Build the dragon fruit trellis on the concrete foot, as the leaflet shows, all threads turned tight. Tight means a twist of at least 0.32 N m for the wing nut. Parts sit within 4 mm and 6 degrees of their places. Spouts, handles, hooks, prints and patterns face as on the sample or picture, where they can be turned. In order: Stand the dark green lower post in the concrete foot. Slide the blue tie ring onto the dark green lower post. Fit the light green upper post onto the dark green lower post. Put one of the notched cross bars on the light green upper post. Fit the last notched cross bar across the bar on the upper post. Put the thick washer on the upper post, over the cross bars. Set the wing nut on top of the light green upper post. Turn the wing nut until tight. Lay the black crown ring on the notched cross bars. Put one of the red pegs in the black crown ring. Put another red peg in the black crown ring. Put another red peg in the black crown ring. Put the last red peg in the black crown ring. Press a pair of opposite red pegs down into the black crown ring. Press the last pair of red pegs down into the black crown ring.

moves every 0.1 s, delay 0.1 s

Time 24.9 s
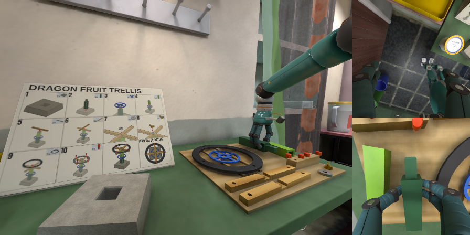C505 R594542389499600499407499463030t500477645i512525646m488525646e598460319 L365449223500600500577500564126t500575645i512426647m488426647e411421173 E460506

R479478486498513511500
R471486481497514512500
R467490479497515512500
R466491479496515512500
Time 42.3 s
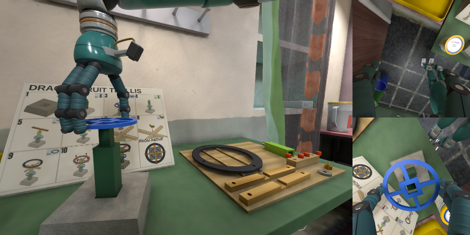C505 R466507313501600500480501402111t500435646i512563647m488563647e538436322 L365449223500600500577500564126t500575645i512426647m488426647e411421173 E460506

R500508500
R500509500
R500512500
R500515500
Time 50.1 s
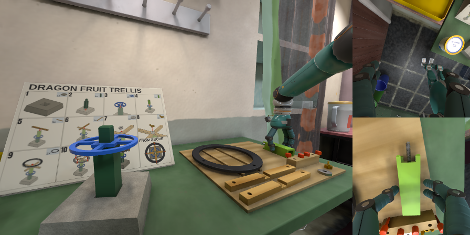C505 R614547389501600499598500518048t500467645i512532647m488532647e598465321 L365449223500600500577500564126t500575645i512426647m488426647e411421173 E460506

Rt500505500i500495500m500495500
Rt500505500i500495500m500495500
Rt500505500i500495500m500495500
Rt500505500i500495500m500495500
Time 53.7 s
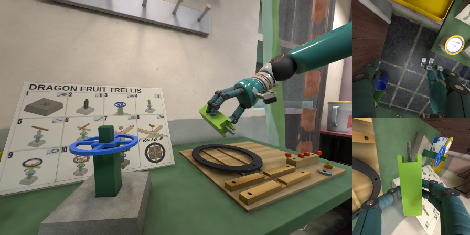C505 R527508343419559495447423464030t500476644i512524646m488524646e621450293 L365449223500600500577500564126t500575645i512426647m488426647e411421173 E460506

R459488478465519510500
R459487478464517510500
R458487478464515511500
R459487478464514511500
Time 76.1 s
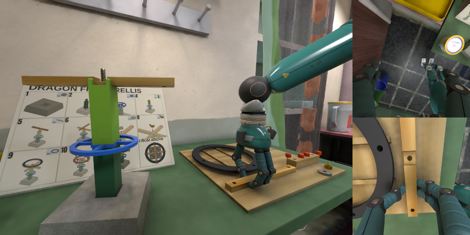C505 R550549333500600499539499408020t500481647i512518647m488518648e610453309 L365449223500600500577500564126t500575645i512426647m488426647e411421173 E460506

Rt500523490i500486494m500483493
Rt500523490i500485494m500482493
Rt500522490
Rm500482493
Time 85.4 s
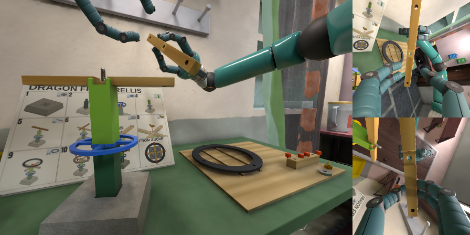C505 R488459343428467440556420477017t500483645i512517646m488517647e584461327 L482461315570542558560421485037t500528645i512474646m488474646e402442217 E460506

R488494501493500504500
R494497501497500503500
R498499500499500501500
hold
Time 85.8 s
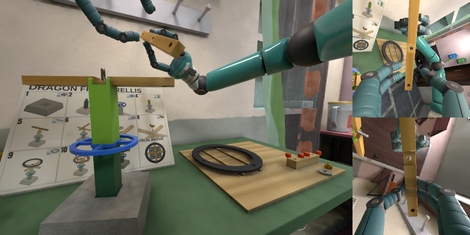C505 R483457344430457443560422485017t500483645i512517646m488517647e578464329 L482461315570542558560421485037t500528645i512474646m488474646e402442217 E460506

hold
L504503503500500501500
L508507506e507495506
L511508507500500502500e508495508
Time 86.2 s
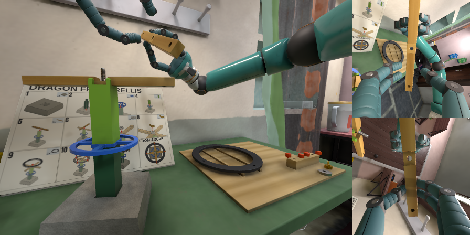C505 R483457343430457443560422485017t500483645i512517646m488517647e579464329 L483462315570542558560422485037t500528645i512473646m488473646e403442218 E460506

L511508507501500502500e508498510
L510509508e507501510
R500499500 L509504508e507499509
L508505507e506500508
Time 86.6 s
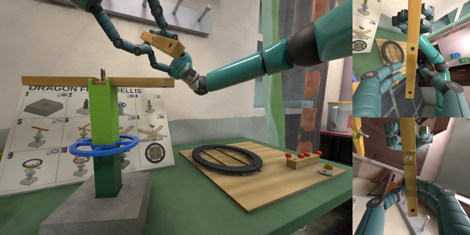C505 R483457343430457443560422485017t500483645i512517646m488517647e579464329 L488465319569543558562423484037t500528645i512473646m488473646e406441221 E460506

L506506505e504501506
L504501503
hold
hold
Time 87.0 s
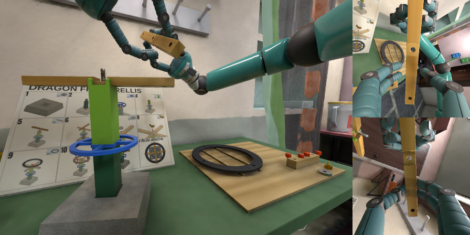C505 R483457343430457443560422485017t500483645i512517646m488517647e579464329 L490467321569543558562423484037t500528645i512473646m488473646e408441224 E460506

hold
Lt500496500i500505500m500505500
hold
Lt500496500
Lt500496500i500505500m500505500
Lt500496500
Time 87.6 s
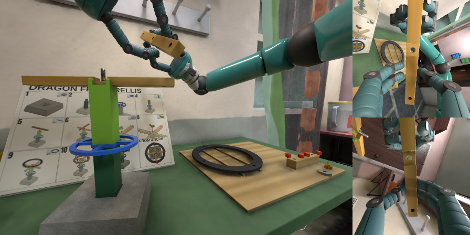C505 R483457343430457443560422485017t500483645i512517646m488517647e579464329 L490467321569543558562423484029t500524645i512478646m488478646e408441224 E460506

Lt500496500i500504500m500504500
Lt500496500i500505500m500505500
Lt500496500
Lt500501500i500501500m500501500
Lt500490496i500507497m500507497
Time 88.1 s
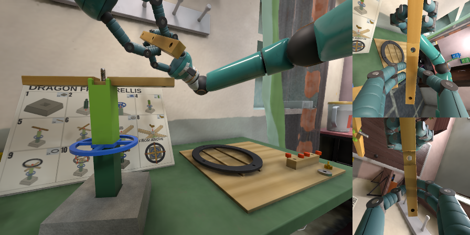C505 R483457343430457443560422485017t500483645i512517646m488517647e579464329 L490467321569543558562423484020t500520646i512483647m488483647e408441224 E460506

Lt500479491i500515494m500515494
Lt500473486i500521491m500521491
Lt500474487
Lt500474487i500521491m500521491
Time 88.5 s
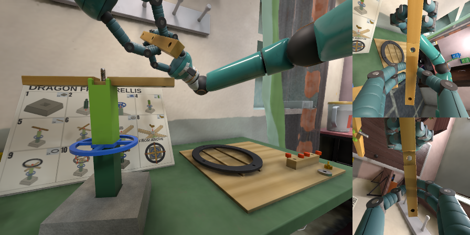C505 R483457343430457443560421485017t500483645i512517646m488517647e579464329 L490467321569543558562423484016t500517644i512484646m488484646e408441224 E460506

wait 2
Rt500515494i500487495m500487495
Rt500501501i500503502m500503502
Rt500472507i500525507m500522505
Rt500451503i500547503m500550501
Rt500455500i500542500m500549498
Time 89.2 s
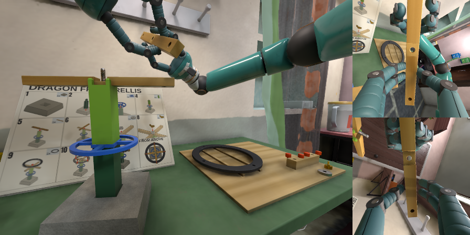C505 R483457343430457443560422485045t500468651i512531652m488530651e579464329 L490467321569543558562423484016t500517644i512484646m488484646e408441224 E460506

Rt500468493i500526496m500531496
Rt500486496i500518495m500516496
Rt500492496
Rt500496498
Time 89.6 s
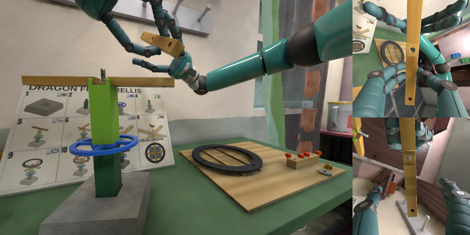C505 R483457343430457443560422485125t500428647i512569648m488572648e579464329 L490467321569543558562423484016t500517644i512484646m488484646e408441224 E460506

Rt500497499m500501499
R503503503t500507499i500493499m500492499 L499500499499500501500
R510507508t500513500i500489499m500488499 L496500497497500504500
R518511513501499497500i500489500m500489500 L493500495495501508500
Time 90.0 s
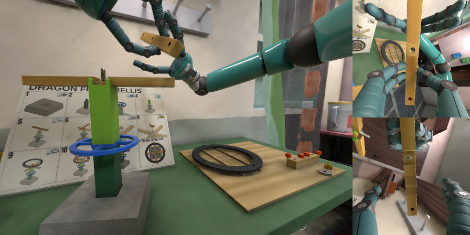C505 R484458344430457443560421485121t500430646i512568647m488568647e579464329 L490467320568545558563424485016t500517644i512484646m488484646e408441224 E460506

R524513515502498492500t500509500i500489500m500489500 L490500492492501511500
R529516513502498487500t500506500i500488500m500488500e510492496 L488501490490500513500
R534519506503498484500t500506500i500489500m500489500 L487501490490500514500
R536521501503498483500t500506500i500489500m500489500 L488501490490501514500
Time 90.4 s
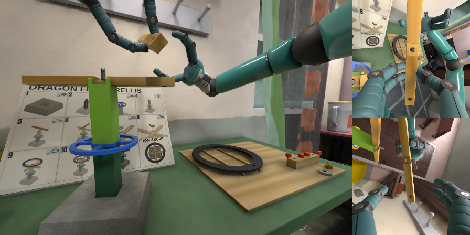C505 R495465350426470440548414484095t500442646i512554647m488553647e581464328 L485467317559563550575434494016t500517644i512484646m488484646e411434223 E460506

R536521500503498483500t500507500i500489496m500489495 L488501490489501514500
R535522499503498482500t500507500i500489492m500489492 L488502491489501514500
R535522499503499482500t500508500i500487485m500487485 L487502491490501514500
R535521499503499482500t500509496i500488488m500489488 L487502490490501514500e518485504
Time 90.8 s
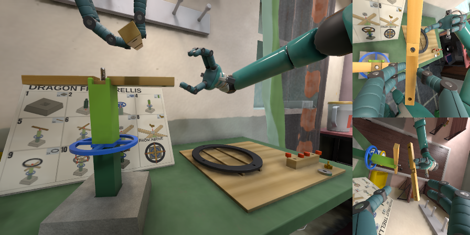C505 R512475350423493437524405481072t500450646i512539641m488539641e590460324 L479468312545581538587451502016t500517644i512484646m488484646e417427223 E460506

R535521499503500482500t500509492i500490492m500490492 L488501490489501514500e520486505
R535521499503501482500t500509489i500497497m500497497 L488501491489501514500e520489507
R535522499503501482500t500512487i500497499m500497499 L488503491489501513500e518492507
R535522499503501482500t500510491 L488504491489502514500
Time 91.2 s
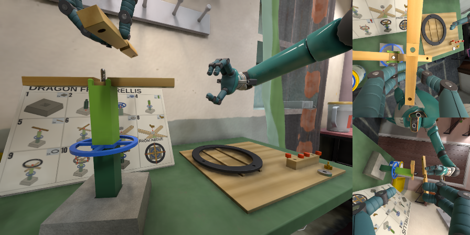C505 R527485349423517438497403477048t500463636i512528631m488528630e598457319 L473470307527594523596471506016t500517644i512484646m488484646e425422225 E460506

R535521499503502483500t500506498i500499500m500499500 L488503491490502514500
R535522499503503483500t500500505i500495499m500495499 L489505492490501513500
R535522498504503482500t500497501i500499500m500499500 L491508493490501512500
R535522499504504482500t500500497 L494510496492501510500
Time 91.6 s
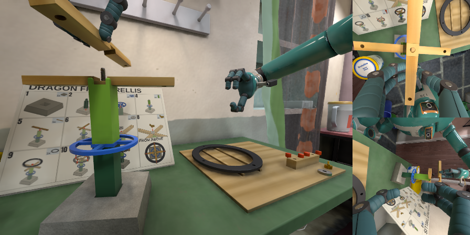C505 R543495349429539442471408473039t500469633i512525630m488525630e604454314 L467472303508599507599492507016t500517644i512484646m488484646e433419229 E460506

R535521499504505483500t500502496i500502500m500502501 L497511498495500506500
R535522498504505483500 L499509499498500503500
R534522498504505483500t500503499i500499500m500499500
R534521498504505483500t500502500i500501500m500501500
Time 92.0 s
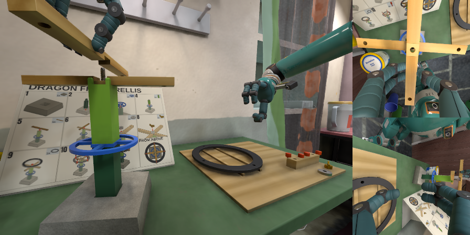C505 R559505348438560450447421471039t500471629i512526630m488526631e611452308 L466476302499600500600501507016t500517644i512484646m488484646e437420233 E460506

R535522499505506483500
R535522499505507484500i500501500m500501500
R535522498505507484500
R534522498505507484500
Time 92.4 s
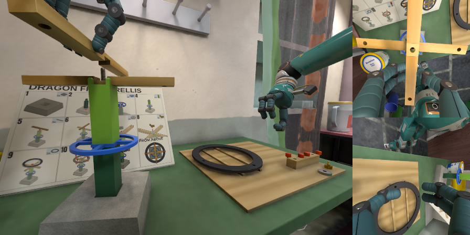C505 R575515348451577460426439472038t500472630i512527630m488527631e616450301 L466476302499600501600500507016t500517644i512484646m488484646e437420233 E460506

R534522498506508485500
R535523498507508485500e511497483
R535523499507508485500
R534522499507509486500
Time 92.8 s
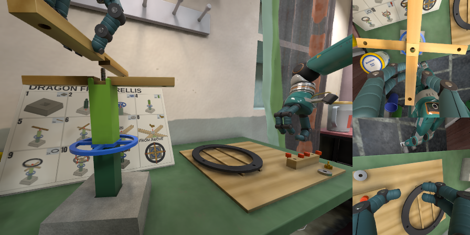C505 R591526347466590473411460477038t500472630i512527630m488527631e620448294 L466476302500600501600500507016t500517644i512484646m488484646e437420232 E460506

R535523498507509485500
R535523498508509486500
R534523498508509487500
R532524498508509487500
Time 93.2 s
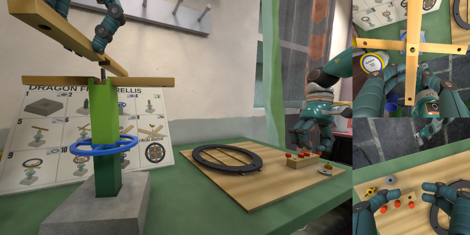C505 R607536347484598487403482486038t500472630i512527630m488527631e623446288 L466476302500600501600500507016t500517644i512484646m488484646e437420232 E460506

R528526499509508488500e502498494
R520525499507507490500e501500498
R509520499504504494500
R503514500502502497500
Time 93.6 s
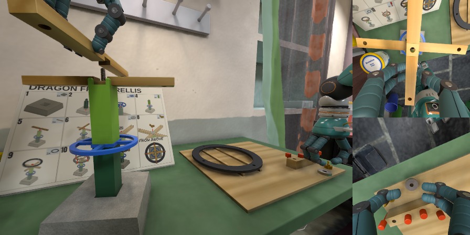C505 R617547346499600499400499496038t500472630i512527630m488527631e623445286 L466476302499600501600500507016t500517644i512484646m488484646e437420233 E460506

R500506500
hold
R500500500
hold
L500501501499500501500
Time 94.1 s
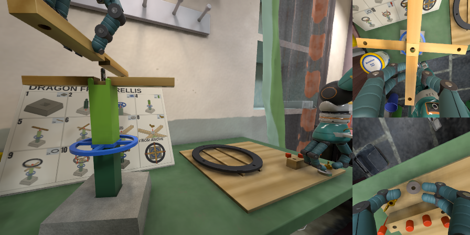C505 R618550346500600500400500497038t500472630i512527630m488527631e623445287 L466476302500600501600500507016t500517644i512484646m488484646e437420232 E460506

L501504502498501502500t500475488i500522490m500522490
L501506502498501502500
L500506501
L500506500
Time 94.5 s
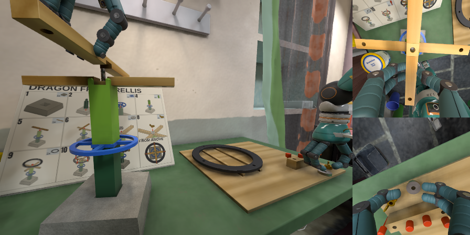C505 R617550346500600500400500497038t500472630i512527630m488527631e623445288 L466477302497600498600503506016t500517644i512484646m488484646e438421234 E460506

L500507500499500500500
L499508501498500500500
L499510501498500500500
L500510500
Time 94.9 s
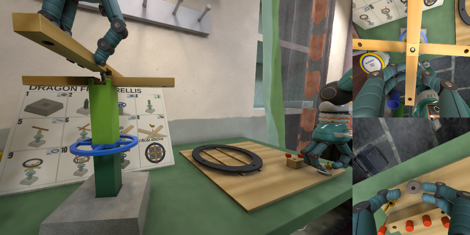C505 R617550346500600500400500497038t500472630i512527630m488527631e623445288 L466481303497600497600503506016t500517644i512484646m488484646e438423235 E460506

L500510500
L500508500
L500505499502500500500
L501503499503500500500
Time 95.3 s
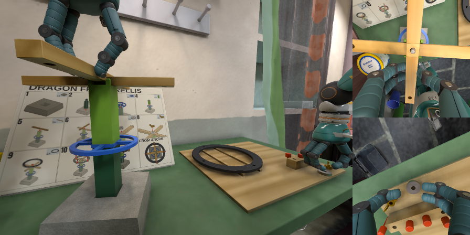C505 R617550346500600500400500497038t500472630i512527630m488527631e623445288 L466485303497600496600503506016t500517644i512484646m488484646e438425236 E460506

L501502499503500500500
hold
hold
L500500500
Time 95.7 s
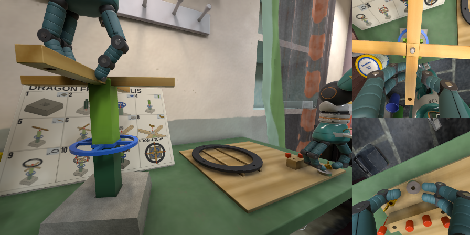C505 R617550346500600500400500497038t500472630i512527630m488527631e623445288 L466486302497600499600503506016t500517644i512484646m488484646e436424235 E460506

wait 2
Lt500487495i500511496m500511496
Lt500499500i500501500m500501500
Lt500501500i500499500m500499500
Lt500502500i500497500m500497500
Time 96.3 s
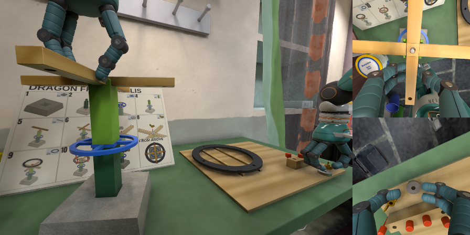C505 R617550346500600500400500497038t500472630i512527630m488527631e623445288 L466486302497600499600503506019t500519645i512483646m488483646e436424235 E460506

Lt500502500i500497500m500497500
hold
Li500498500m500498500
Lt500501500i500498500m500498500
Lt500502500i500498500m500498500
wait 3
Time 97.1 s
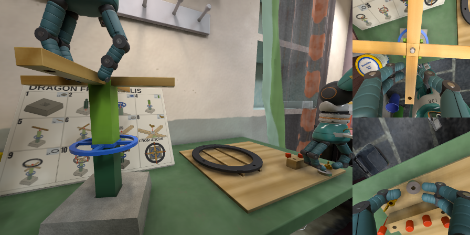C505 R617550346500600500400500497038t500472630i512527630m488527631e623445288 L466486302497600499600503506028t500523645i512478647m488478646e436424235 E460506

R499503500500499500500
R498507500
R499508500500499499500
R500507500
R500506500
